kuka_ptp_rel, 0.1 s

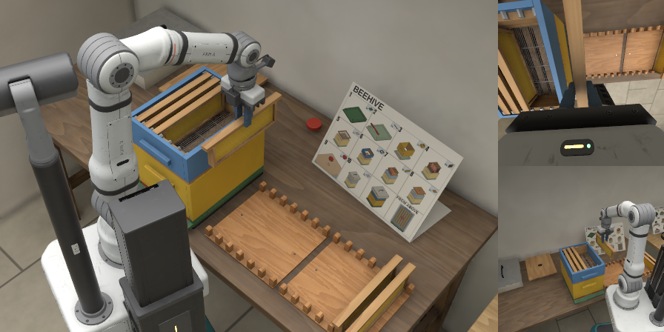R joints 79 0 118 0 63 -6, 134 -374 386, 0 0 -100, -96 -29 1, 21. Torso joints 483. Base. Camera -960 233 1552, 59 -34 -73, -49 -87 0

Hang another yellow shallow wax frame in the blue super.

PTP_REL {A1 -3.34, A2 -0.17, A3 -0.75, A4 0.00, A5 0.92, A6 3.35}
GRIP(0.2)
